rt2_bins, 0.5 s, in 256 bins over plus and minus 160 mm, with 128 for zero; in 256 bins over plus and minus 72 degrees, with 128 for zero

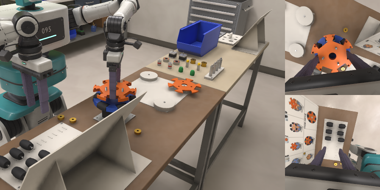R 371 -265 1052, 0 0 -100, -100 6 0, 55. L 450 50 1004, 0 0 -100, 45 -89 0, 115. Base. Camera 1008 -764 1520, -41 78 -48, 87 49 6

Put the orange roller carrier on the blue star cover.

0 128 128 128 128 128 128 146 128 128 119 128 128 128 46 128 128 128
